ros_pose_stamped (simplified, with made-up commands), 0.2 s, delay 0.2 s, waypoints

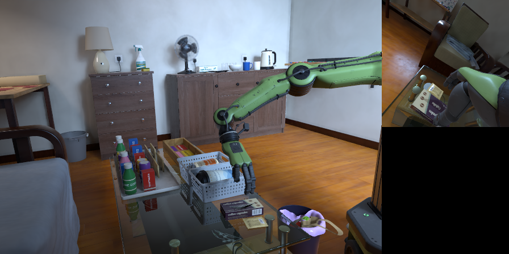R 244 -690 522, 1 3 -100, 90 44 2, 73, tips 15 3 125, 24 90 126, 6 91 125, -10 41 66. Base. Camera 1012 -680 903, -95 -21 -24, -21 98 -4
pose: {position: {x: 0.2440, y: -0.6905, z: 0.5218}, orientation: {x: -0.529, y: -0.848, z: -0.016, w: 0.003}}
gripper: {position: 0.0730}
thumb: {thumb_x: 0.0150, thumb_y: 0.0028, thumb_z: 0.1246}
index: {index_x: 0.0239, index_y: 0.0904, index_z: 0.1255}
middle: {middle_x: 0.0061, middle_y: 0.0912, middle_z: 0.1253}
ring: {ring_x: -0.0097, ring_y: 0.0405, ring_z: 0.0660}
base: {forward: 0.0000, left: 0.0000, turn_left: 0.000}

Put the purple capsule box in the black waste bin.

pose: {position: {x: 0.2445, y: -0.6910, z: 0.5028}, orientation: {x: -0.528, y: -0.849, z: -0.018, w: 0.005}}
gripper: {position: 0.0731}
thumb: {thumb_x: 0.0151, thumb_y: 0.0027, thumb_z: 0.1248}
middle: {middle_x: 0.0058, middle_y: 0.0907, middle_z: 0.1253}
ring: {ring_x: -0.0096, ring_y: 0.0404, ring_z: 0.0660}
base: {forward: 0.0005, left: 0.0000, turn_left: 0.001}
